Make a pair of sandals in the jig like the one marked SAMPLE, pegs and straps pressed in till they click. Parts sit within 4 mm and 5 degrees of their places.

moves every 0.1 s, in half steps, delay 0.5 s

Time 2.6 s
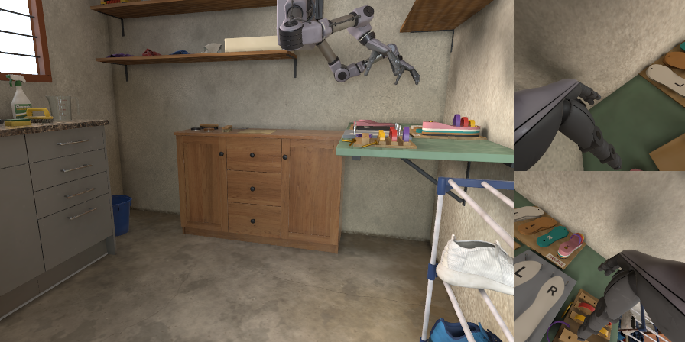C513 R632476622500600500595500470096t515488623i526605624m505606625r484606622l460602603e535443598 L730481783500600500405500530096t515512623i526395624m505394625r484394622l460398603e634465800

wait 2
Lr501511501l500502501
Lr504542494l505524507
Lr505563467l511553495
Lr504551447l512561467
Lr501523457l507539453
Lr500504478l502511465
Lr500501493l499498485
Lr500500495l500499494
L492510501500506500500t500497501i500503501m500504500
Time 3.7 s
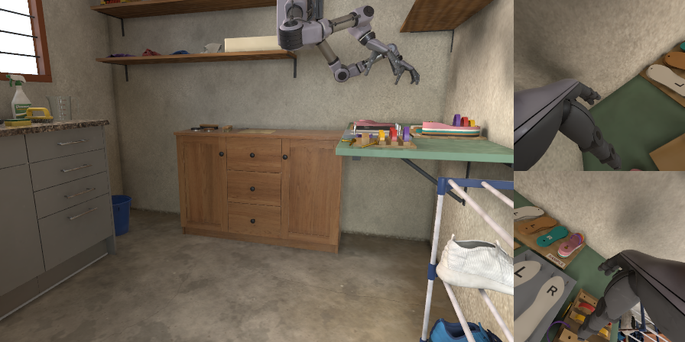C513 R632476622500600500595500470096t515488623i526605624m505606625r484606622l460602603e535443598 L730481783500600500405500530096t515512623i526395624m505394625r489449604l469438606e634465800

L478524505500514500500t500493501i499507501m500507500
L465540509500524500500t500490501i499510501m500510500
L457552510500530500500t500494501i500505500m500505500
L453558509497534499500t500495500i500503500m500505500
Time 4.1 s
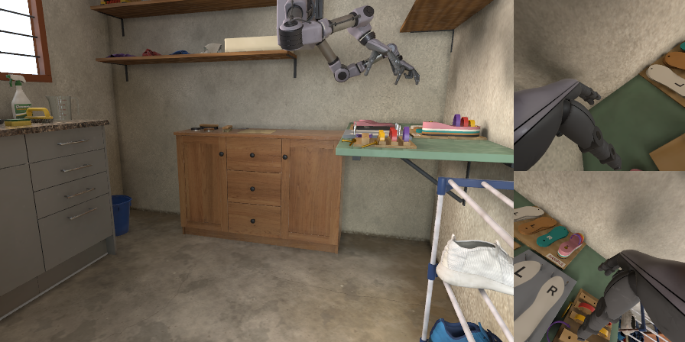C513 R632476622500600500595500470096t515488623i526605624m505606625r484606622l460602603e535443598 L730481783500600500405500530096t515512623i526395624m505394625r489461569l473462563e634465800

L449560511497536499500t500494501r500500499
L451556512500536500500t500480501i499509501m500509500r500500497l500500498
L453556509500534500500t500500499i500502500m500501500r500500499l500500499
L451558510498534501500t500493500i500504500m500505500
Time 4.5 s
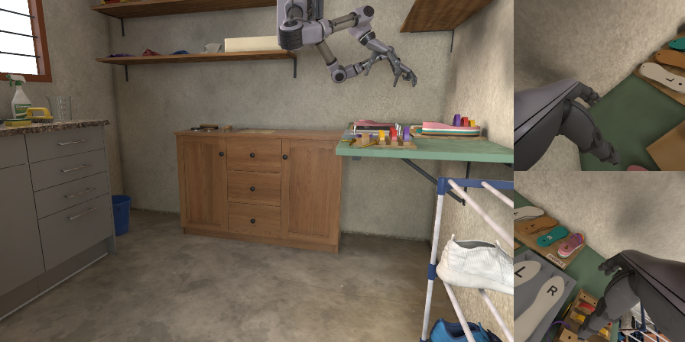C513 R632476622500600500595500470096t515488623i526605624m505606625r484606622l460602603e535443598 L726486784500600500408500540089t515505624i525402626m505401625r489460567l473462560e630467805

L451558512498534501500t500510499i500497499m500497500r500500502l500500501
L453558511498534501500r500500501
L453556509498534501500
L458548508500530500500
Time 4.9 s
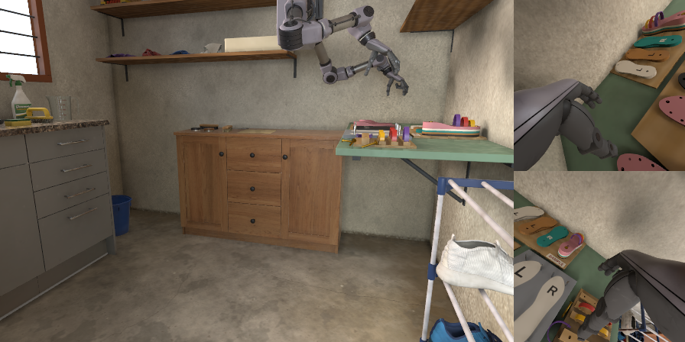C513 R632476622500600500595500470096t515488623i526605624m505606625r484606622l460602603e535443598 L715498786501600500422501563074t515496625i525406626m505407625r489460565l473462559e620467817

L469536508500522500500
L482520504500512500500
hold
L500502500
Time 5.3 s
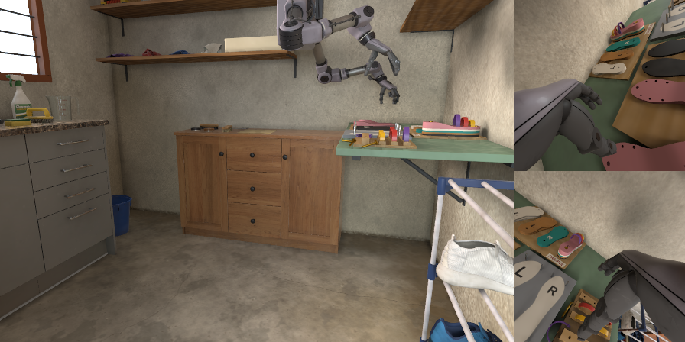C513 R632476622500600500595500470096t515488623i526605624m505606625r484606622l460602603e535443598 L703513789501600499444501583077t515499625i525407625m505407625r489460566l473462559e611466825

hold
hold
B498500497
B494499487
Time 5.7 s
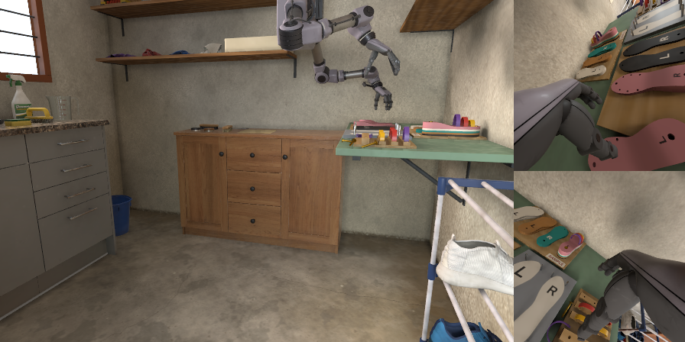C513 R632476622500600500595500470096t515488623i526605624m505606625r484606622l460602603e535443598 L697519790501600499456501590079t515500625i525407625m505406625r489460566l473462559e609466826

B488498475
B481497462
B476496452
B471496442
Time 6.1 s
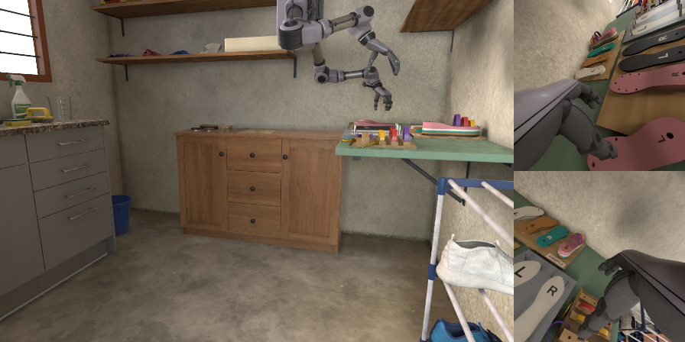C513 R632476622500600500595500470096t515488623i526605624m505606625r484606622l460602603e534443598 L698519790501600499456501590079t515500625i525407625m505406625r489460566l473462559e609466825

B468496435
B465496429
B464495426
B464495426
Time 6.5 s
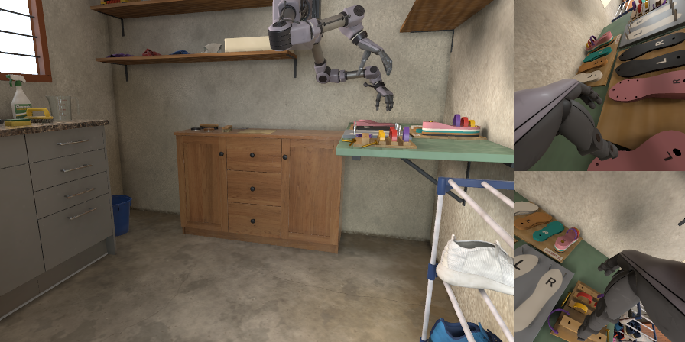C513 R620476617500600500593500463096t515488623i526605624m505606625r484606622l460602603e521443600 L697519781501600499462501593079t515500625i525407625m505406625r489460566l473462559e611466822

B463496424
B464496427
B467496434
B471496442
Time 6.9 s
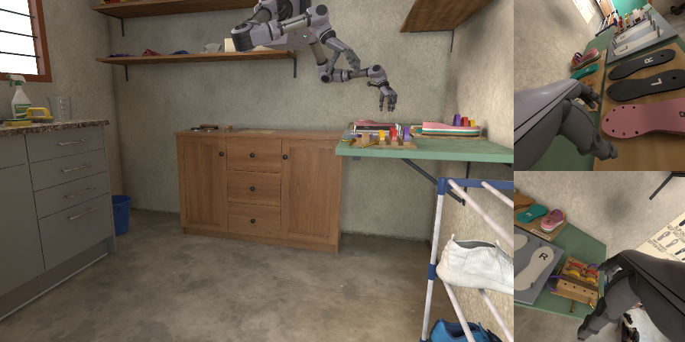C513 R578476610500600500583500444096t515488623i526605624m505606625r484606622l460602603e473443617 L690519752500600499484501599079t515500625i525407625m505406625r489460566l473462559e616466810

B476497450
B482497461
B487498472
B493499485
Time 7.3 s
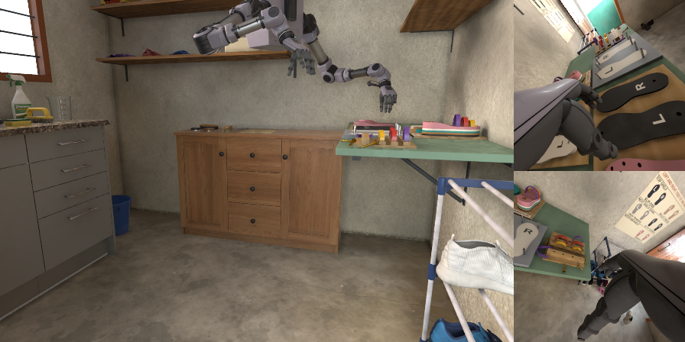C513 R536476612500600500568500427096t515488623i526605624m505606625r484606622l460602603e436443642 L676520725500600499506501600079t515500625i525407625m505406625r489460566l473462559e618466798

hold
hold
hold
hold
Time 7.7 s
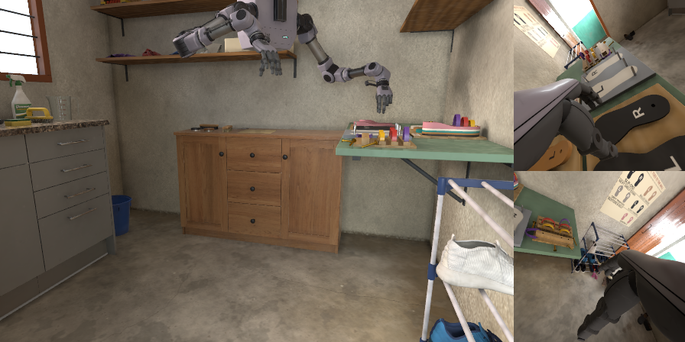C513 R512476617500600500558500418096t515488623i526605624m505606625r484606622l460602603e420443657 L666519711500600499519501598079t515500625i525407625m505406625r489460566l473462559e618466793

hold
R500504500 L500504500
R500516500e500516500 L500516500e500516500
R500532500e500532500 L500532500e500534500
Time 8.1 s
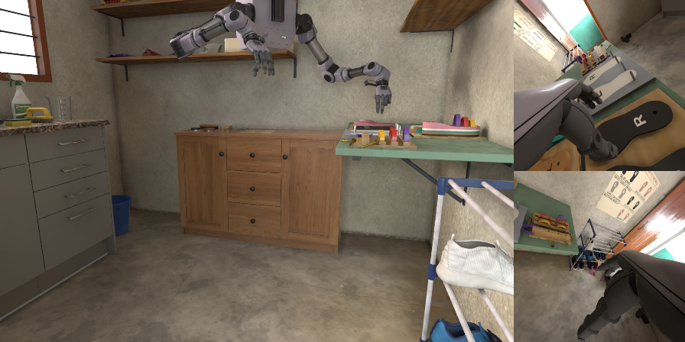C513 R507476619500600500556500417096t515488623i526605624m505606625r484606622l460602603e416443661 L664519708500600499522501598079t515500625i525407625m505406625r489460566l473462559e618466791

R500542500e500542500 L500542500e500542500
R500538500e500540500 L500538500e500540500
R500530500e499532498 L500530500e501534502
R500514500 L500514500e501516502
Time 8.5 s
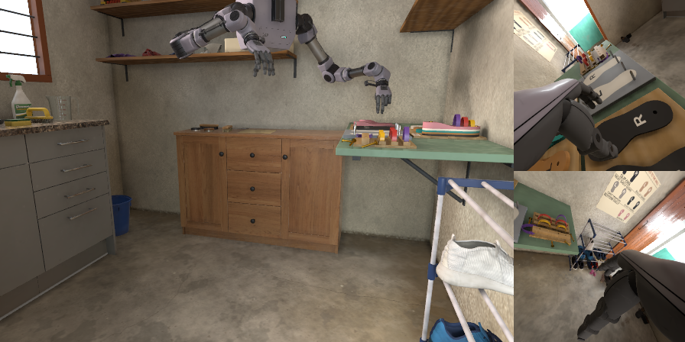C513 R507477619500600500556500417096t515488623i526605624m505606625r484606622l460602603e417444661 L664520709500600499522501598079t515500625i525407625m505406625r489460566l473462559e617466791

hold
hold
hold
hold
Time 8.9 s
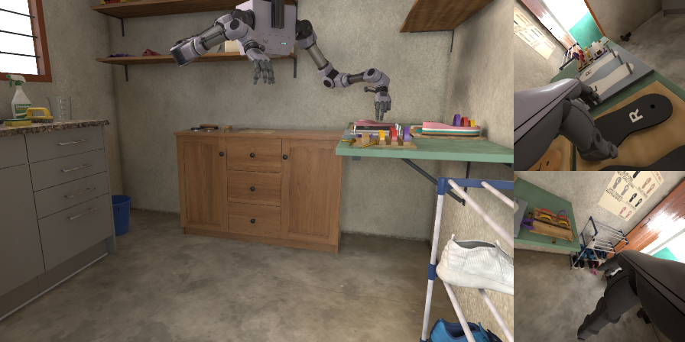C513 R507486619500600500555500417096t515488623i526605624m505606625r484606622l460602603e417452661 L664529709500600499522501598079t515500625i525407625m505406625r489460566l473462559e617474791

L494518496500502500500
L491534491
L491542491500502500500
L494540494500502500500
L497536497
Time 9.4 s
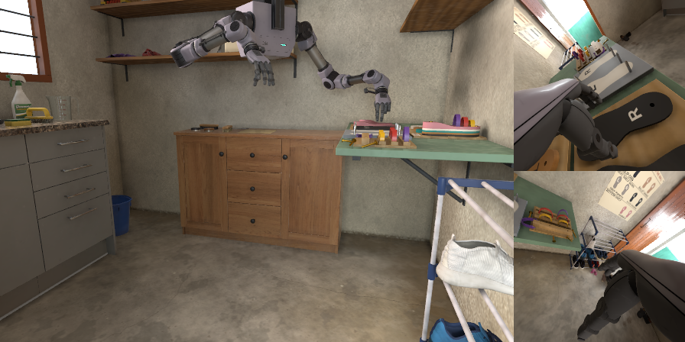C513 R507486619500600500555500417096t515488623i526605624m505606625r484606622l460602603e417454661 L664530709500600499522501598079t515500625i525407625m505406625r489460566l473462559e617476791

L497526499
L500514500
hold
hold
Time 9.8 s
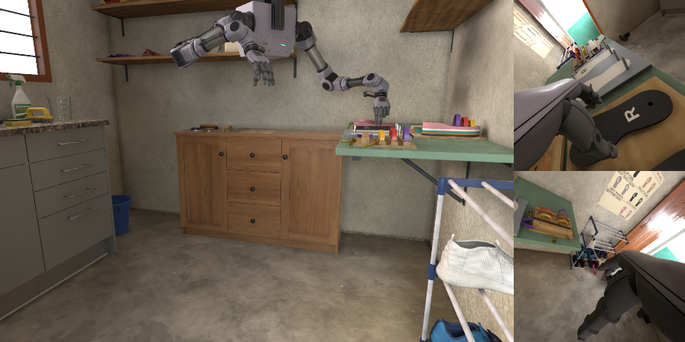C513 R507486619500600500555500417096t515488623i526605624m505606625r484606622l460602603e417454661 L663536707500600499523501597079t515500625i525407625m505406625r489460566l473462559e615479788

Lt499499500
Li500502500m500502500
Lt499495500i499506500m500505500
Lt500492500i499509500m500509500
